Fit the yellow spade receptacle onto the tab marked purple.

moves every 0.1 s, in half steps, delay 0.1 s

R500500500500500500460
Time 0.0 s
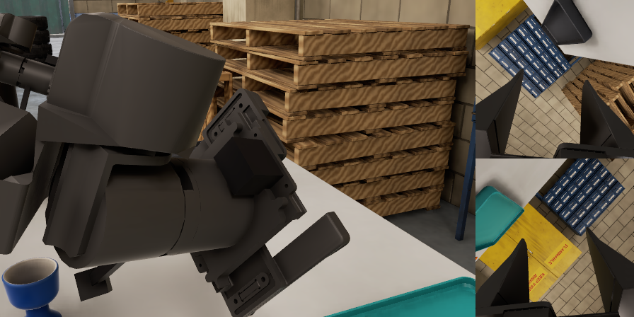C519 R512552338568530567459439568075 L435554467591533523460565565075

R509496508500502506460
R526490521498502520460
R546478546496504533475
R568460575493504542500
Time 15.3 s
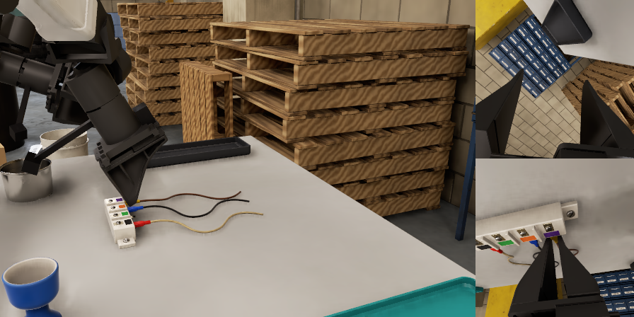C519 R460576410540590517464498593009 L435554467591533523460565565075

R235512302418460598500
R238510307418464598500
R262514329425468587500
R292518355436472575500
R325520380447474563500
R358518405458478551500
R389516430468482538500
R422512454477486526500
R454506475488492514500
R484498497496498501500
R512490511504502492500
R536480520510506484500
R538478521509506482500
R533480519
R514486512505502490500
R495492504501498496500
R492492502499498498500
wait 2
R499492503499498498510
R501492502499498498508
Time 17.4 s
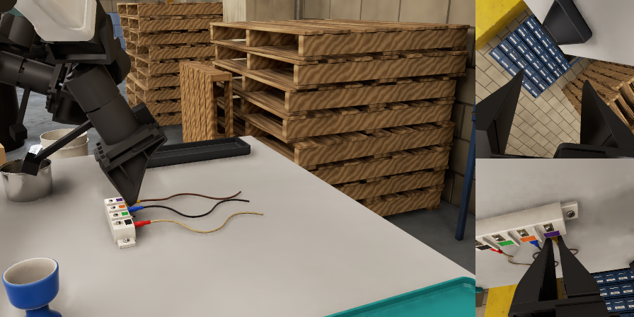C519 R463575410543588518465497594009 L435554467591533523460565565075

R506484504
R510474505
R511450507
R511428507
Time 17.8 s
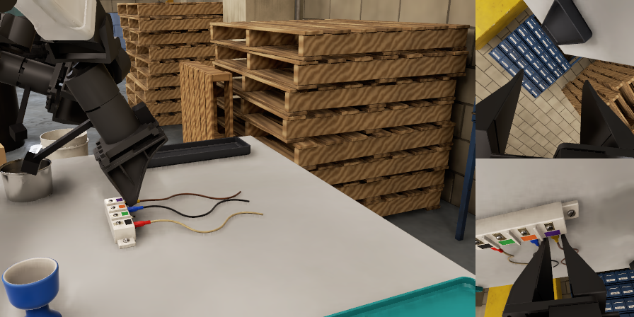C519 R463574410543588518465498594017 L435554467591533523460565565075

R505414503
R501410496
R496420487
R491434480
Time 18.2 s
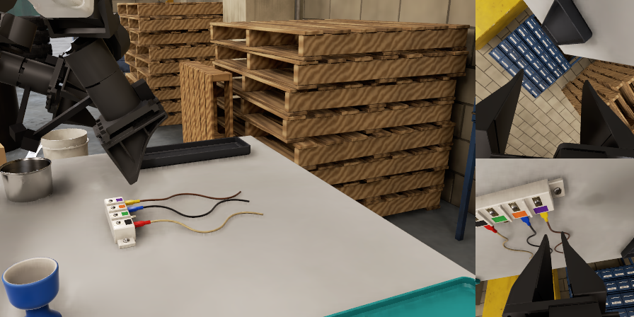C519 R464564413543588520465496594017 L435554467591533523460565565075

R491452480
hold
hold
hold
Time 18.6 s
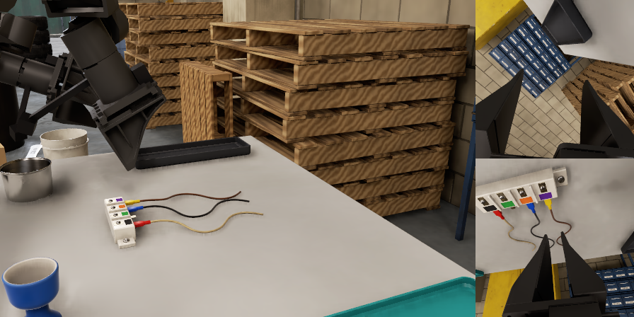C519 R463561410543589517465500593017 L435554467591533523460565565075

hold
hold
hold
hold
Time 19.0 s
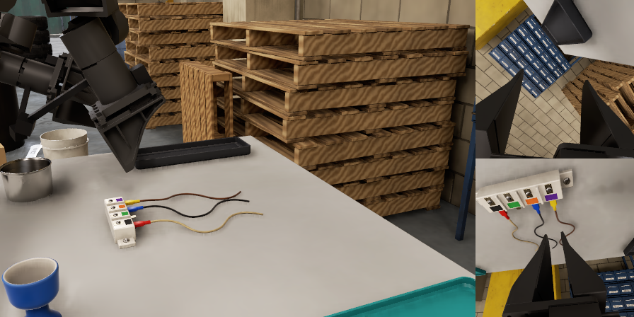C519 R463561410543589515465501593017 L435554467591533523460565565075

hold
hold
hold
hold
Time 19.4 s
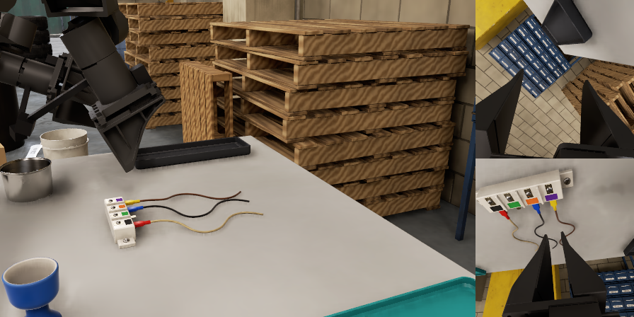C519 R463561410543589515465501593017 L435554467591533523460565565075

hold
hold
hold
hold
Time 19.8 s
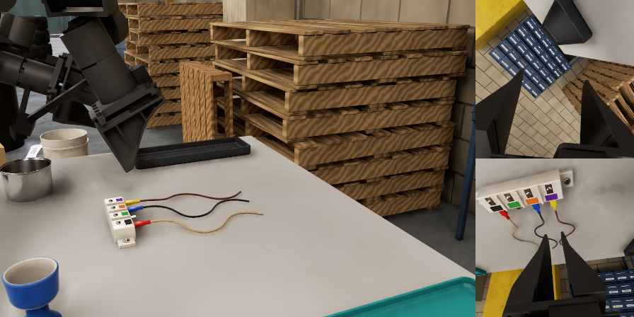C519 R463561410543589515465501593017 L435554467591533523460565565075

done
